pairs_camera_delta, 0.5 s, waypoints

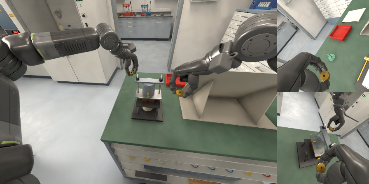R 153 0 377, 3 76 65, -65 -48 58, 21, tips 15 28 124, 24 64 126, 7 64 125, -10 41 57, -22 42 51. L -38 -106 559, 2 75 66, -58 55 -60, 21, tips 15 -28 124, 24 -65 125, 6 -64 125, -10 -42 56, -22 -41 51. Base. Head 18 37. Camera 463, -3 -75 -66

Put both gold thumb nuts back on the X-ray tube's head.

R: position x=-56 y=-91 z=+20 rotation rx=+0.9 ry=+11.0 rz=+9.7 grip=-15 thumb thumb_x=+1 thumb_y=+14 thumb_z=-4 index index_x=-2 index_y=-8 index_z=-3 middle middle_x=+0 middle_y=-6 middle_z=-2 ring ring_x=+0 ring_y=+0 ring_z=+0 little little_x=+1 little_y=-1 little_z=+0 | L: position x=+23 y=-1 z=-120 rotation rx=+0.3 ry=+16.7 rz=+14.5 grip=-15 thumb thumb_x=+2 thumb_y=-13 thumb_z=-4 index index_x=-1 index_y=+7 index_z=-2 middle middle_x=+0 middle_y=+6 middle_z=-2 ring ring_x=+0 ring_y=-1 ring_z=-1 little little_x=+0 little_y=+0 little_z=+0 | base forward=+0 left=+0 turn_left=+0.0
